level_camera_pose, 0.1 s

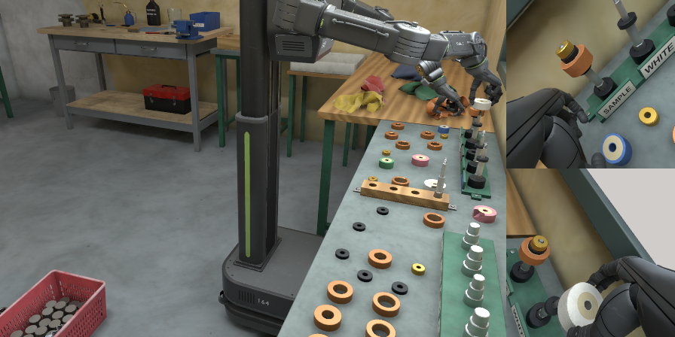R 727 388 1294, -1 100 0, 100 1 8, 48, tips 13 10 105, 20 71 105, 5 71 105, -9 36 47, -18 35 43. L 718 499 1486, 0 100 0, -88 0 48, 26, tips 13 -13 91, 13 -66 92, 6 -37 62, -8 -34 55, -18 -33 50. Base. Camera 563, 0 43 90, 100 0 0
R682597573499600500600501508048t500500500i500500500m500500500r500500500l500500500 L679625622500600500412500548026t500500500i500500500m500500500r500500500l500500500 B500500500

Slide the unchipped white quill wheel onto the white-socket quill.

R685598578499600500599501511034t501519497i499490499m500492499r500499500l501499500 Ll501500499
